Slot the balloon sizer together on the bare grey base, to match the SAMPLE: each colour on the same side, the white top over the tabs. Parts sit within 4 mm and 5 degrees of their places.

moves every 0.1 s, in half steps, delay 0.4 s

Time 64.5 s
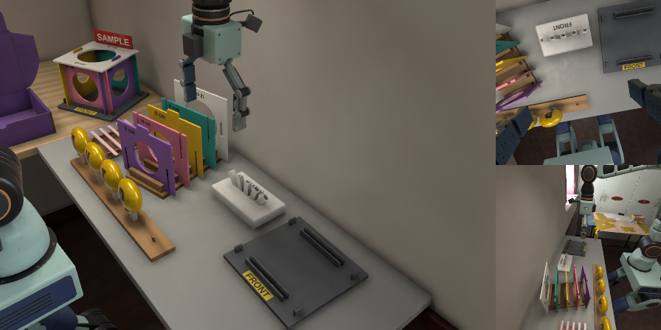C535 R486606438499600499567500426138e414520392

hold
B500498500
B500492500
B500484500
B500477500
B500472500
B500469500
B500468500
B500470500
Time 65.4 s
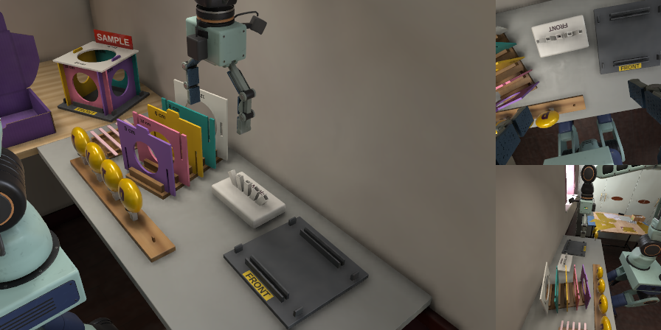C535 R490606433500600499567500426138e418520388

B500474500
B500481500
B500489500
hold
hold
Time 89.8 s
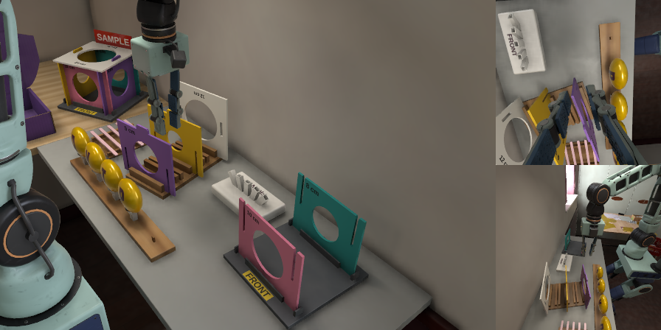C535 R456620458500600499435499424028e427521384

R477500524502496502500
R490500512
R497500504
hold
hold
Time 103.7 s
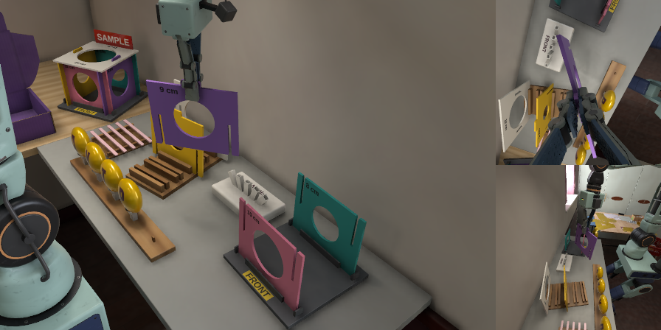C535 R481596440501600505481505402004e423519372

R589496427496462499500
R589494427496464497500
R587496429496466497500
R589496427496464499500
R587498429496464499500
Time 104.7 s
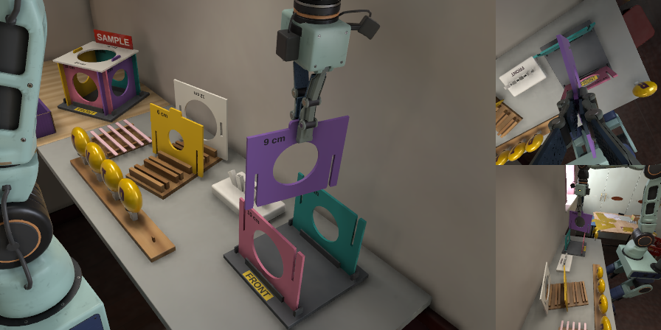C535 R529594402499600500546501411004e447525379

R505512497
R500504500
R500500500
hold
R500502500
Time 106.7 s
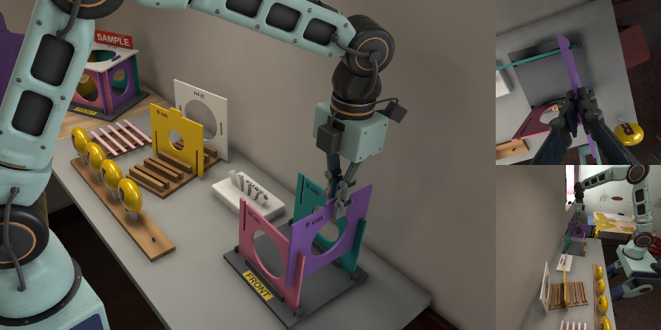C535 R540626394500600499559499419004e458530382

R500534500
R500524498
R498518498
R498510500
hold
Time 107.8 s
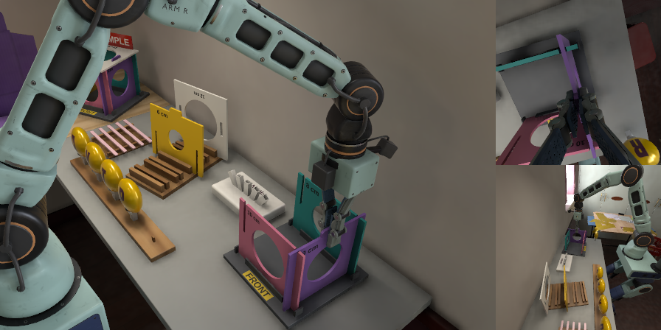C535 R540641394500600498559499419004e462532383

hold
hold
R500482500500500500512
R500460500
R500436502
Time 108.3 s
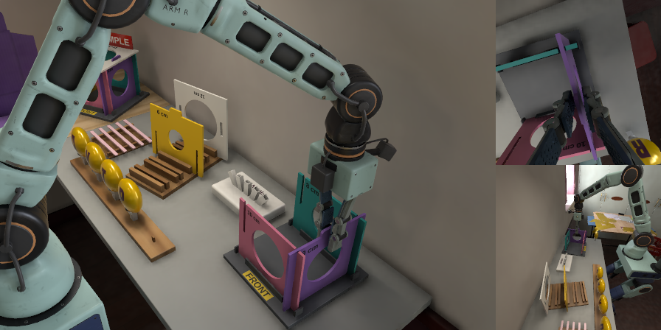C535 R540642394500600498558499419016e463533383

R492420509500502500500
R473424534500512500500
R452440562500520500500
R436464579500526502500
R431480587500530502500
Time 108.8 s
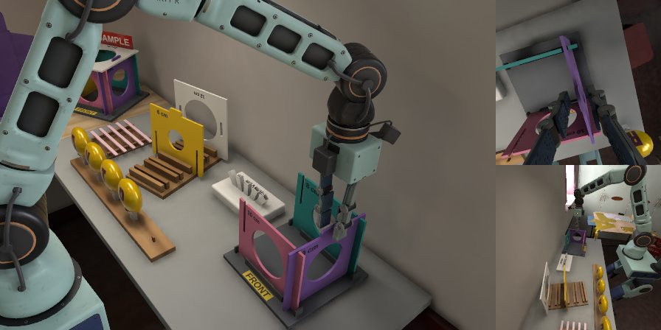C535 R539629394500600499558499418028e458530382

R426492588502532500500
R428498588502532500500
R429500584502532502500
R428502588502532502500
R428502588502532500500
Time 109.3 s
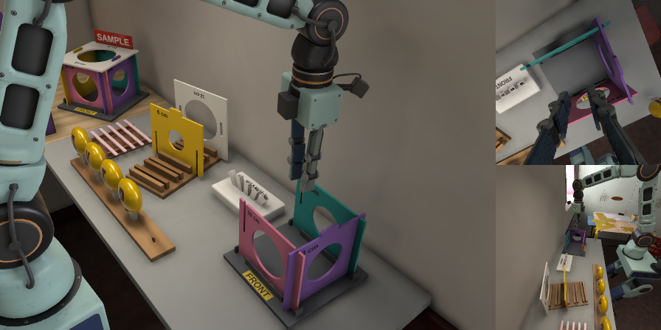C535 R523620415500600499536499407028e445525384

R429502586502532500500
R429500586502532500500
R429500586502532502500
R428502588502534502500
R428502590502534500500
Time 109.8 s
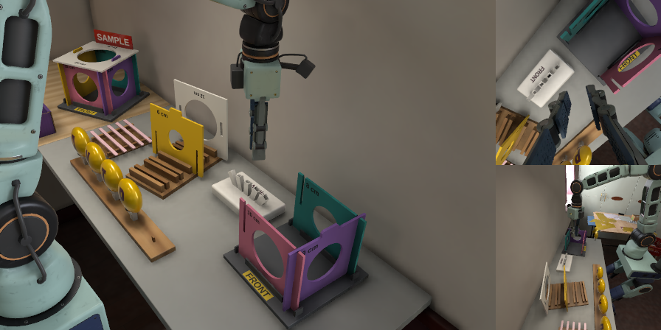C535 R503620438500600499507499400028e438524387

R428502588502532500500
R429500584502532500500
R429502584502532502500
R429502586502532502500
R429502586502532500500
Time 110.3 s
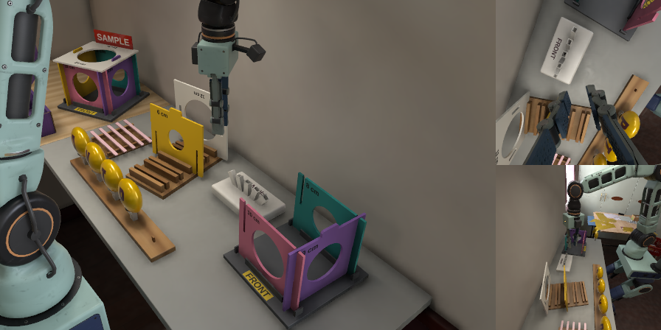C535 R484620461500600499476499403028e435525394

R431502583500530500500
R439500572500524500500
R452502560502520500500
R466500538502514500500
R479500525502510500500
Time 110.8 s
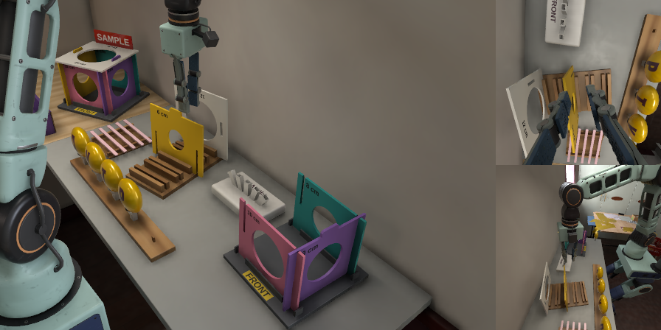C535 R465620484500600499449499414028e432530407

R491500513
hold
R500500500
hold
R502500502
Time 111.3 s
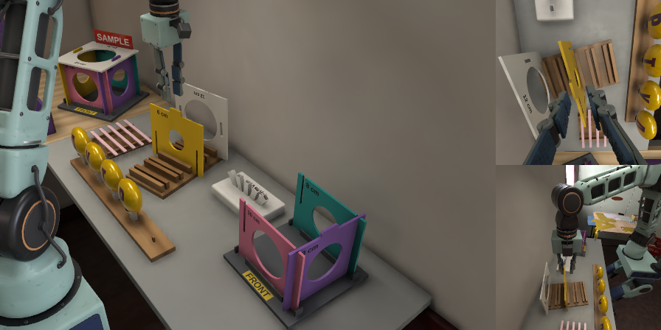C535 R457621494500600499439500421028e430533413

R506500509495500503500
R512504514493500507500
R510526514493500507500
R504546509495500505500
R499556504
R500554500
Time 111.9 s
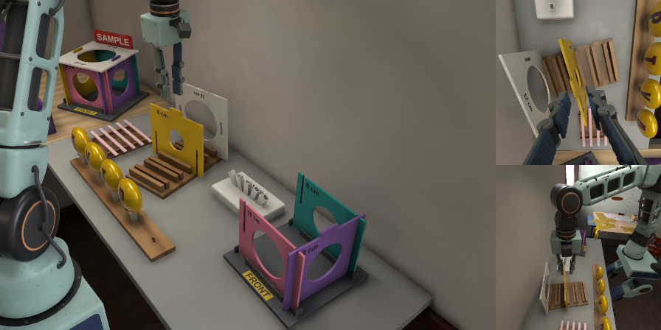C535 R458620495499600498439497421028e432536417

R499552496500500500500
R497550495
R498542498
R498526498
R500514498
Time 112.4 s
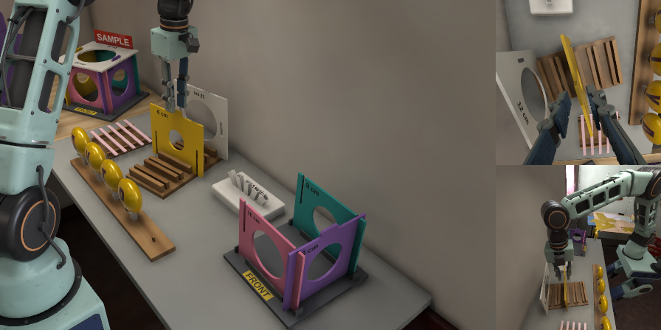C535 R458633497496600494439493421028e434540422

hold
hold
R500500500500500500472
hold
hold
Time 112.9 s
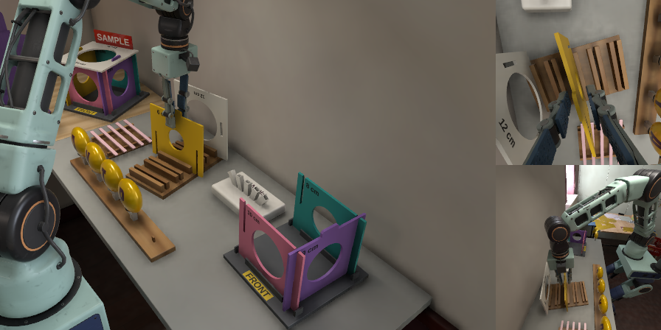C535 R458641496496600494439493421028e434541423

hold
hold
hold
hold
hold
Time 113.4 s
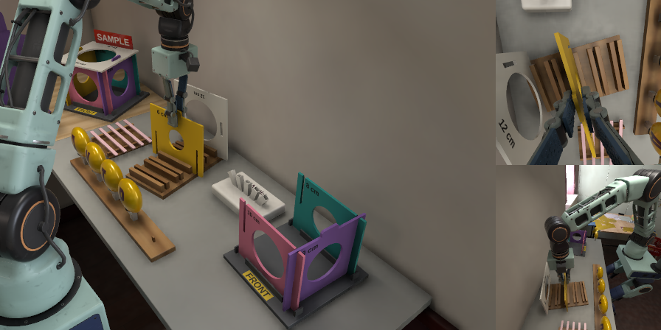C535 R458641496496600494439493421005e434541423

R496496497503500496500
R493492493507500495500
R492486490507500493500
R494476491507500495500
R496454497
R500428498
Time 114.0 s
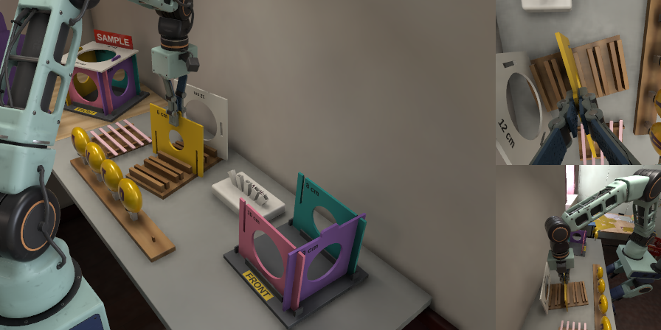C535 R458641496497600496439495421004e433539421

R503408496500498500500
R508398491500496500500
R518396479498490500500
R529406467498484500500
R542420451500476500500
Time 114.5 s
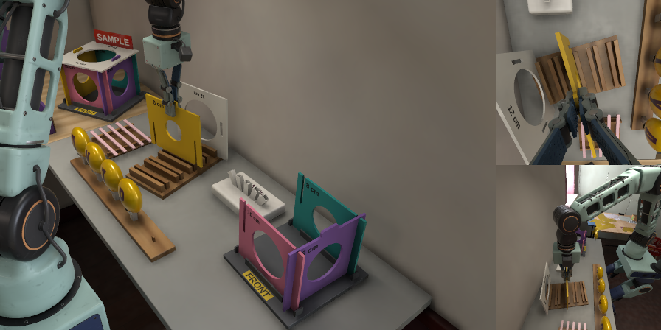C535 R457628494499600500439500421004e430533414

R553436437500470500500
R560460432500466500500
R560478430498464500500
R562486428498462500500
R560490430498462500500
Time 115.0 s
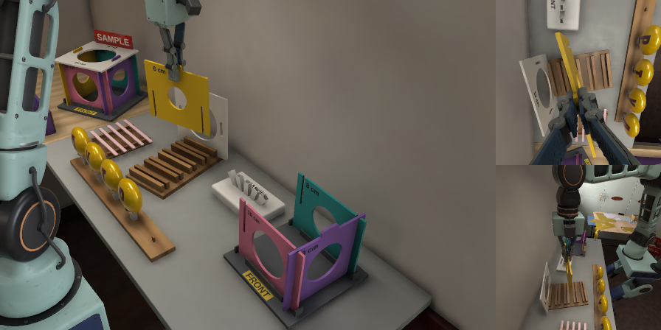C535 R464603485500600500452500412004e431528403

R560490430498462498500
R560490430500464498500
R558490430500464500500
R560492430498462500500
R560490432498462500500
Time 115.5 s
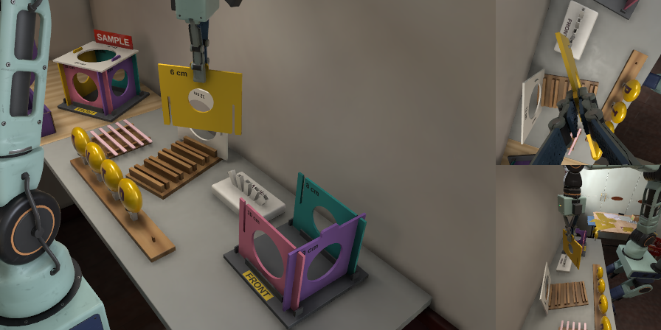C535 R481598466499600500485500401004e433524393

R560490430498462500500
R560492430500464500500
R560496430500464498500
R558498432498466498500
R555500435498466500500
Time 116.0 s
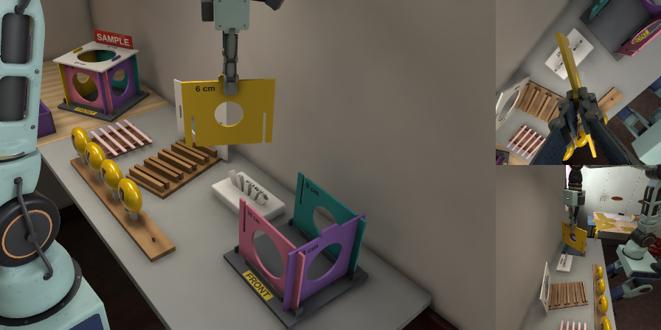C535 R497596448499600500519500402004e435523386

R550506442498470500500
R542514451500476500500
R526518468500484498500
R513516484498492498500
R505508493
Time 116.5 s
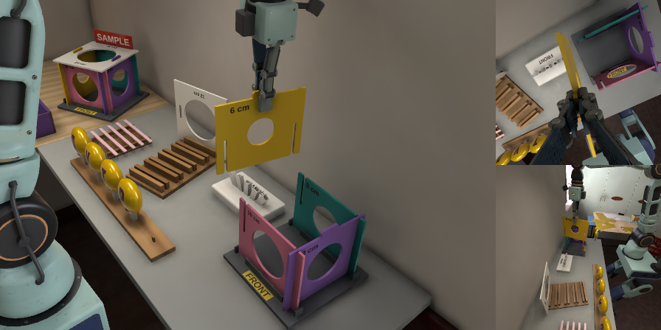C535 R512595430499600500550500413004e439523383

R502504498500500500500
hold
hold
R500514500498500500500
R500530500
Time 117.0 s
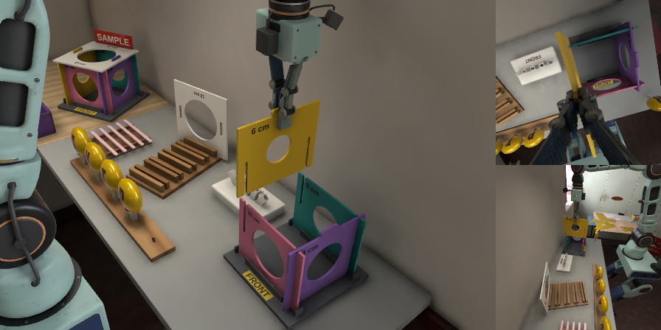C535 R517599423500600499558499419004e441523383

R500548500
R500558500
R500566500
R500562500
R500552500
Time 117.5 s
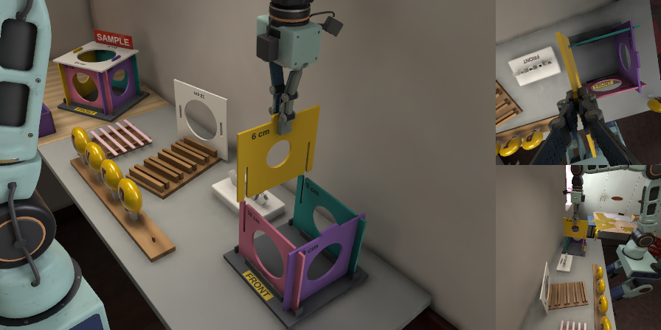C535 R517603423500600499558499419004e441524383

R500540500
R500534500
R500532500
R500538500
R500546500
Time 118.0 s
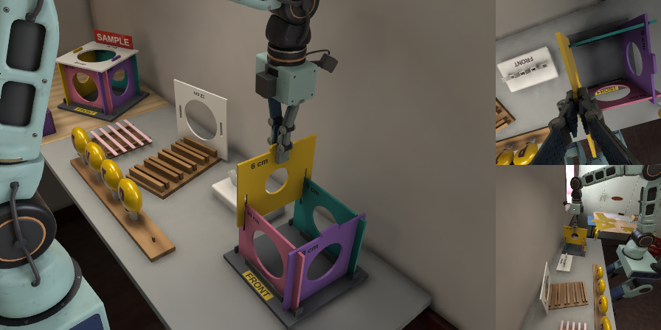C535 R517619423500600499558499419004e444525385

R500554498
R500554500
R500546500
R498532500
R498524500
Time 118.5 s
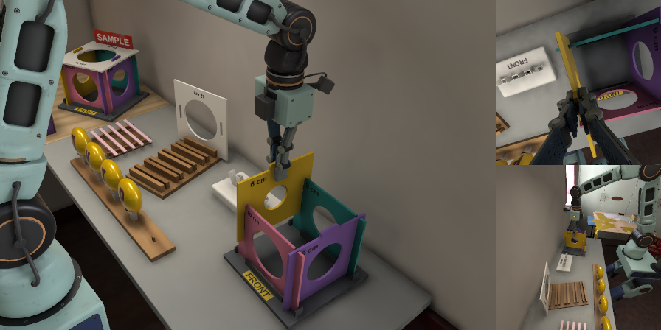C535 R517630423500600499558499419004e447526387

R500518500
R500510500
R500504500
hold
hold
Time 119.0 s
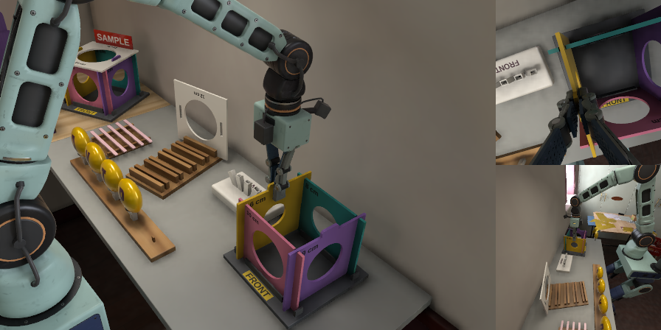C535 R517640423500600499558499419004e450528390

R498502500500500500510
hold
hold
hold
hold
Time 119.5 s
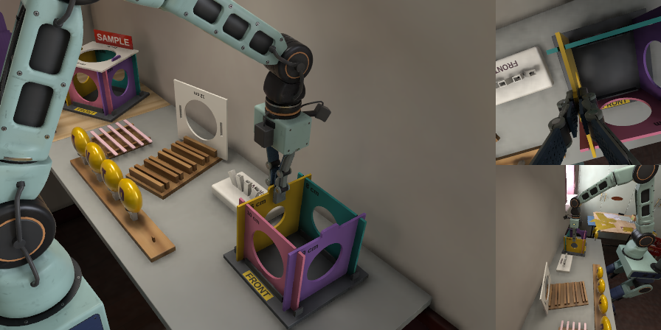C535 R517641423500600499558499419007e450528390

hold
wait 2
Re511500484
Re518500471
R502500498e520500469
Re518502471
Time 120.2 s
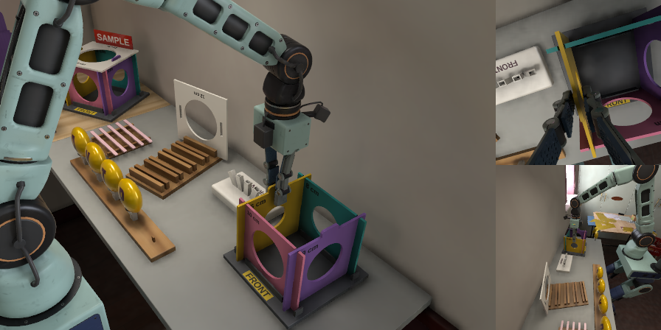C535 R517641423500600499558499419016e450528390

Re518502469
Re520502469
Re520504469
R500500500e520506467
Re520506467
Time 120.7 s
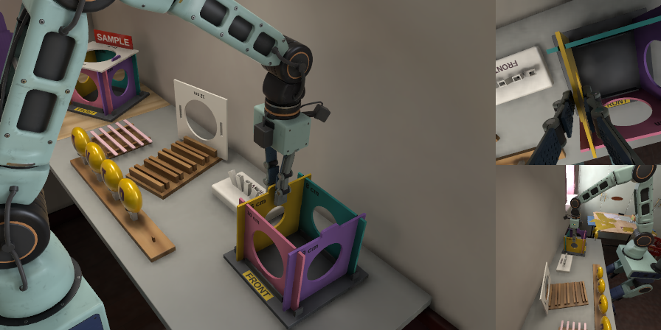C535 R517641423500600498559499419016e455528382

Re523508466
R500500500e523510464
Re526512462
Re528514461
R500500500e530518459
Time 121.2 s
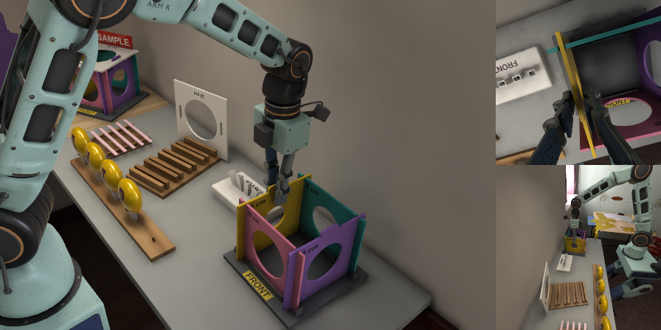C535 R517641423500600498559498419016e460530373

R500500500502500502500e530522459
Re533526457
Re537530454
R500500500500502500500e539534455
R500498500500502500536e537536456
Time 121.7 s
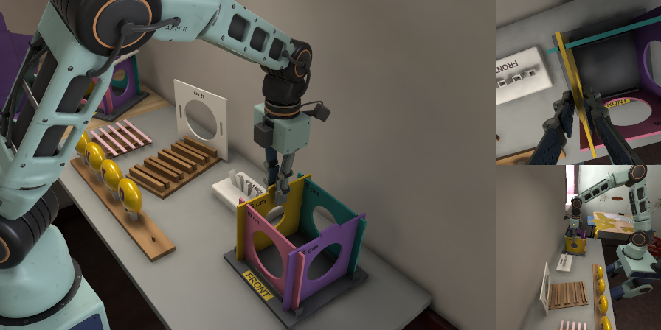C535 R517641423500600498559498419016e468534363

R500484500e520522471
R500466498e496500487
R498442500e480484496
R498418502e472478499
R495404507502500500500e467476500
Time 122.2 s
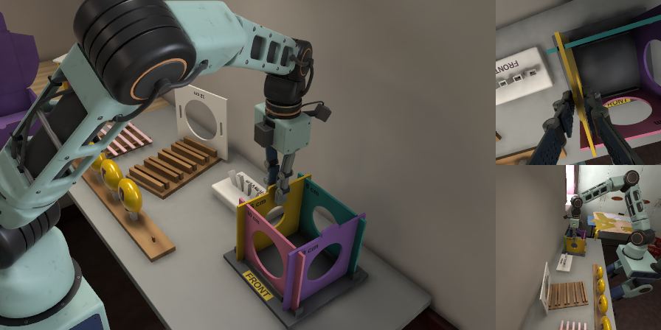C535 R517641423500600498558499419018e476542352

R490398512504502501500e467474502
R478400528508504500500e466474506
R467408543514508501500
R456426561518512501500
R447444575522514500500
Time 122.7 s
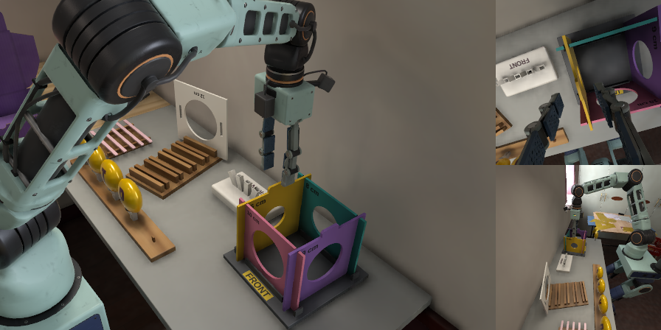C535 R517621424500600500558500419052e469536351

R439468586526514501500e467482502
R434484589528516501500e470486498
R436494588529516499500e467486500
R434496591531518500500e465484501
R436500592533518500500
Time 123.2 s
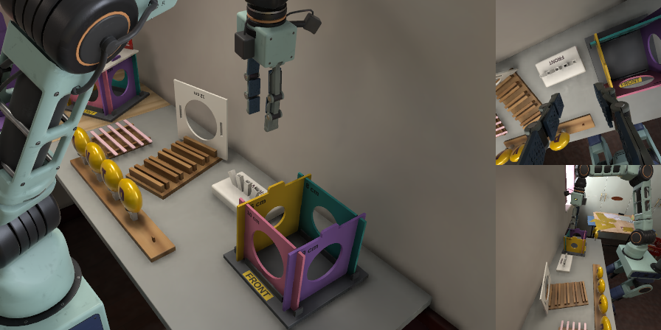C535 R506601439501599515550513414052e459530353

R441504586533518500500
R444508579535518500500
R448512570535520500500
R458516559535520500500
R464518552535518499500
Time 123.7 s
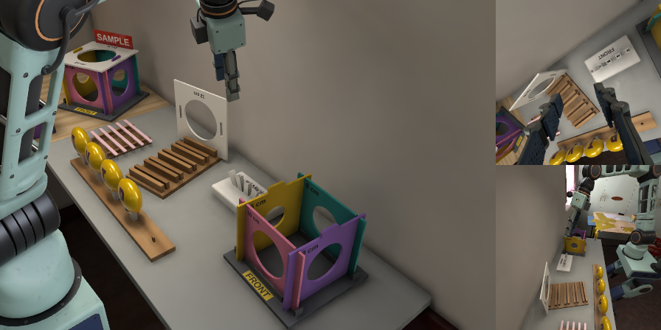C535 R488600463506591541536536414052e449525354

R469522545535518499500
R474524538535520499500
R480526531535520500500
R481526525535518500500
R483528523533518498500
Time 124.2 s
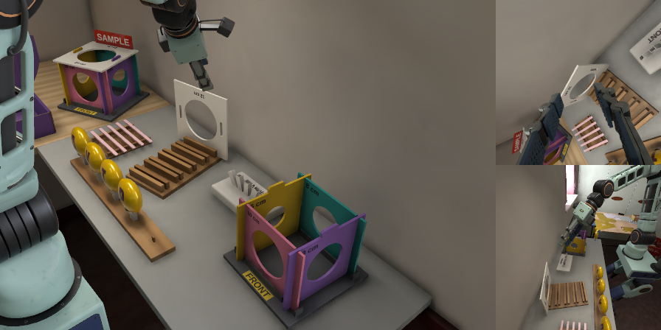C535 R476604480516575565521561424052e438522357

R483530525533518500500
R483530525533520500500
R481528525533518498500
R483528523533520498500
R481530525533520500500e393550632
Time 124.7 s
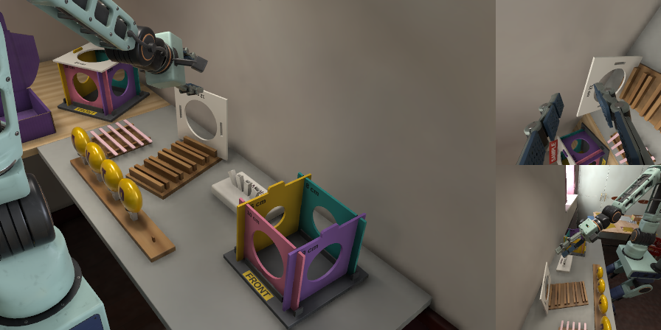C535 R471612488530552580509582444052e423519372

R481530525533518500500e378572629
R481530525533518498500e371594620
R483530525533520498500e377608601
R481534523531518500500e385618582
R484544517524514501500e397622562
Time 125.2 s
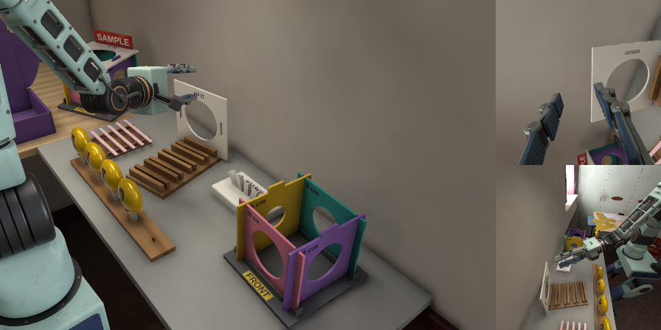C535 R466620494546526585501595470052e398530404

R488554512518512499500e410622546
R493548507510508500500e438596529
R498534502e466558516
R502518498e486526508
hold
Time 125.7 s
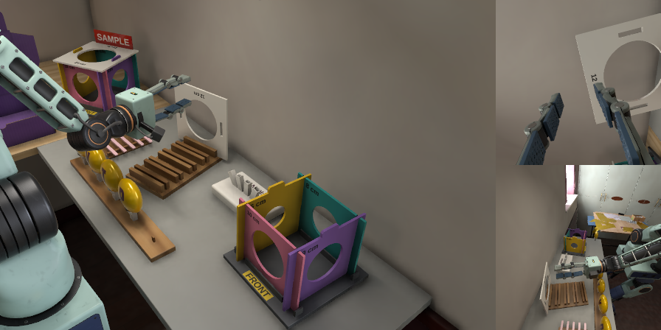C535 R462629500559503581500600497052e369561425

R500500500
hold
R500500502
R506500509
R515500517
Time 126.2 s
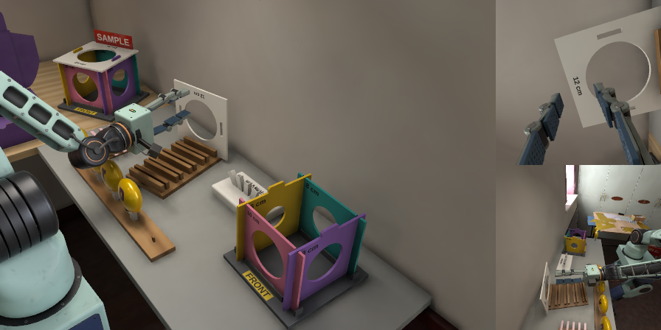C535 R462635501561500579500600500052e364569427

R525500529498500500500
R531500541
R533498541498500500500
R530500536
R521500526
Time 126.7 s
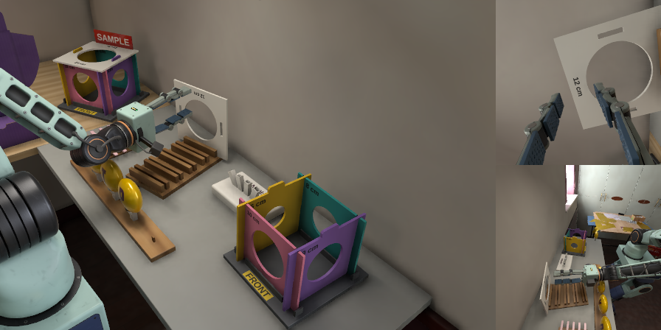C535 R464635503561500579500600500052e366570429

R513500519
R506498509
hold
hold
R498500500500500500472
